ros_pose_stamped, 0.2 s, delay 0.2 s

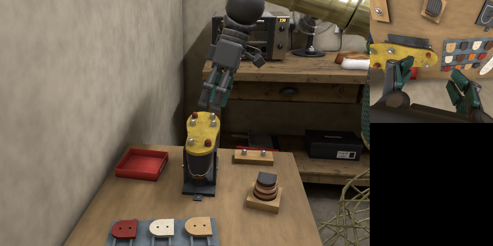R 617 212 263, 27 21 -94, 8 97 24, 86. Camera 547 927 535, 18 -89 -41, -98 -19 -2
pose: {position: {x: 0.6166, y: 0.2119, z: 0.2630}, orientation: {x: 0.054, y: 0.984, z: 0.113, w: 0.129}}
gripper: {position: 0.0863}

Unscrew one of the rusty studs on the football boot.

pose: {position: {x: 0.6270, y: 0.2220, z: 0.2416}, orientation: {x: 0.188, y: 0.981, z: 0.031, w: 0.032}}
gripper: {position: 0.0325}
